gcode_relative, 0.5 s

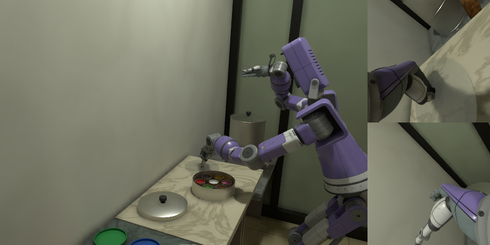R 500 -290 548, 95 25 -17, 23 -97 -12, 96, tips 15 -12 123, 21 106 124, 4 106 125, -13 107 122. L 647 -31 20, 35 12 -93, -32 95 0, 4, tips 15 -32 124, 16 -60 125, 6 -44 68, -10 -40 60. Base. Camera 98 1574 744, 37 -89 -27, -92 -39 3

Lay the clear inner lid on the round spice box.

T2 G91 G1 X-4.6 Y7.0 Z36.3 A0.0 B0.1 C1.0 S0.0
T2 M100 (index) 0.9 1.2 -0.4
T2 M100 (middle) 0.1 -0.2 -4.0
T2 M100 (ring) 0.0 -1.0 -1.4
